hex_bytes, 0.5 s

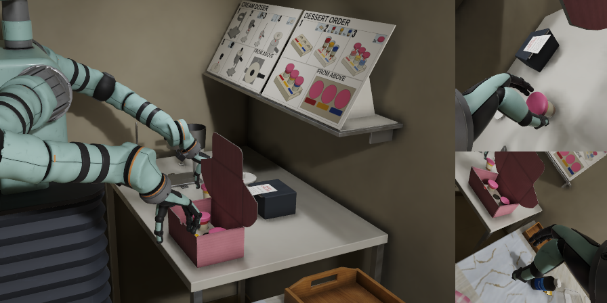R -104 550 1069, 0 100 0, 78 0 63, 64, tips 12 1 105, 18 77 105, 3 77 105. L -55 702 1699, 0 100 0, -98 0 -19, 57, tips 13 -5 104, 18 -74 105, 3 -74 105. Base. Camera 765, 0 33 94, 100 -1 0

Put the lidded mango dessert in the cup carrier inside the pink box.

8F3A8F7715889024E83A98008008008007F18008008008007F380180C8008008007057FE7AF800800852800800851800800800800
